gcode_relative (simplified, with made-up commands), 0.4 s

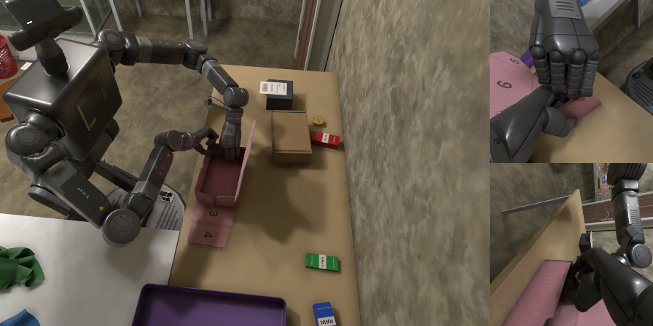R 428 95 72, 65 9 -76, -9 100 4, 0, tips 17 36 107, 18 57 108, 6 43 74, -10 40 67, -21 39 60. L 465 124 30, 0 0 -100, -5 100 0, 4, tips 15 -39 123, 22 -58 124, 3 -58 123, -12 -57 121, -27 -59 109. Base. Camera 715 -625 1053, -14 57 -81, 97 25 1

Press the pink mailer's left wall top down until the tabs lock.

T1 G91 G1 X-0.4 Y-18.2 Z39.0 A-0.4 B4.3 C-0.2 S29.9
T1 M100 (thumb) -1.5 -19.2 1.5
T1 M100 (index) -2.9 27.7 -2.9
T2 G91 G1 X1.7 Y0.9 Z-1.2 A0.0 B0.0 C0.0 S6.3
T2 M100 (thumb) -1.3 21.4 9.1
T2 M100 (index) 0.2 -14.4 5.0
T2 M100 (middle) -0.2 -9.3 3.9
T2 M100 (ring) -0.2 -7.6 2.0
T2 M100 (little) -0.1 -1.6 0.0
